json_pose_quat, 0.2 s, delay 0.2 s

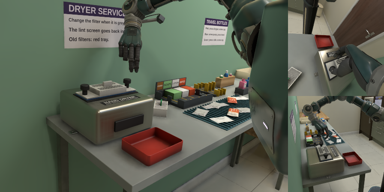R 414 -460 207, -4 0 -100, -16 99 0, 40, tips 15 19 124, 24 74 125, 6 74 125, -10 40 66, -21 39 60. Base. Camera 221 382 372, 17 -94 -30, -98 -20 8
{"arm": {"position": [0.414, -0.460, 0.207], "rotation": [0.019, 0.082, -0.996, 0.001], "gripper": 0.040, "thumb": [0.015, 0.019, 0.124], "index": [0.024, 0.074, 0.125], "middle": [0.006, 0.074, 0.125], "ring": [-0.010, 0.040, 0.066], "little": [-0.021, 0.039, 0.060]}, "base": [0.000, 0.000, 0.000]}

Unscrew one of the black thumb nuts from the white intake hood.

{"arm": {"position": [0.435, -0.458, 0.189], "rotation": [0.015, -0.292, -0.956, -0.001], "index": [0.024, 0.075, 0.125], "middle": [0.006, 0.075, 0.125], "ring": [-0.010, 0.040, 0.067]}}
